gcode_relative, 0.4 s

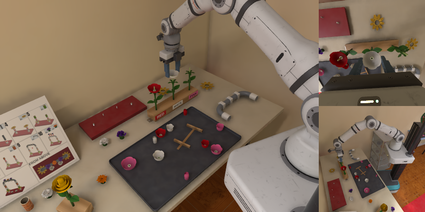R 734 113 922, 1 0 -100, 34 -94 0, 54. Base. Camera -202 500 1553, 73 -24 -63, -36 -93 -6

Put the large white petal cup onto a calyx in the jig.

G91 G1 X0.0 Y-0.1 Z-9.0 A0.0 B0.0 C0.0 S53.3
